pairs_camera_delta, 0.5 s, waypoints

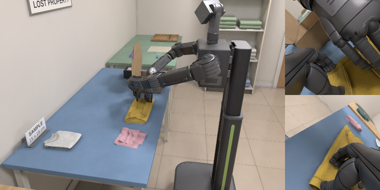R 63 34 1805, 1 91 42, -18 41 -89, 41, tips 13 13 104, 17 66 105, 3 67 105, -10 67 102, -23 68 92. L -32 26 1823, 1 90 44, -19 43 -88, 42, tips 13 -12 104, 17 -66 105, 3 -66 105, -11 -67 102, -23 -69 91. Base. Camera 821, -1 -91 -42

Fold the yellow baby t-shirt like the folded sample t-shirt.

R: position x=+0 y=+6 z=+1 rotation rx=+0.4 ry=+0.0 rz=+0.1 grip=+1 thumb thumb_x=+0 thumb_y=-1 thumb_z=+0 index index_x=+0 index_y=-1 index_z=+0 middle middle_x=+0 middle_y=+0 middle_z=+0 ring ring_x=+0 ring_y=+0 ring_z=+0 little little_x=+0 little_y=+0 little_z=+0 | L: position x=-1 y=+7 z=+1 rotation rx=+0.0 ry=-0.1 rz=+0.0 grip=+1 thumb thumb_x=+0 thumb_y=+0 thumb_z=+0 index index_x=+0 index_y=+0 index_z=+0 middle middle_x=+0 middle_y=+0 middle_z=+0 ring ring_x=+0 ring_y=+0 ring_z=+0 little little_x=+0 little_y=+0 little_z=+0 | base forward=+0 left=+0 turn_left=+0.0
